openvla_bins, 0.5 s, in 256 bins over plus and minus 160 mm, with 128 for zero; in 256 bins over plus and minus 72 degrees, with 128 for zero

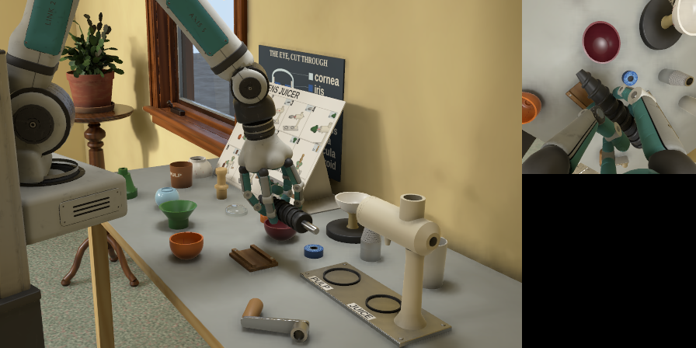R 29 60 1285, 20 90 38, 47 25 -85, 57, tips 0 28 100, 22 -7 150, 25 33 153, -24 30 153, -21 -7 149. Base. Camera 532, 0 -96 -28

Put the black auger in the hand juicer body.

149 114 118 130 128 123 67 128 128 128 128 128 128 128 128 128 128 128 128 128 128 128 128 128 128
